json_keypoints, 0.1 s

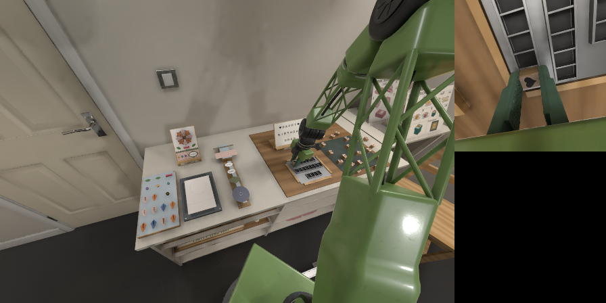R 659 197 24, 0 0 -100, -67 -75 0, 23. Base. Camera 8 237 687, 59 36 -73, 52 -85 0
{"arm": {"points": [659.3, 196.6, 144.1, 673.3, 212.7, 24.0, 644.7, 180.7, 24.1]}, "base": [0.0, 0.0, 0.000]}

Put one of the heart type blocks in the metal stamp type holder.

{"arm": {"points": [659.3, 196.6, 140.1, 665.7, 204.2, 20.1, 652.3, 189.2, 20.1]}, "base": [-0.1, 0.1, 0.000]}
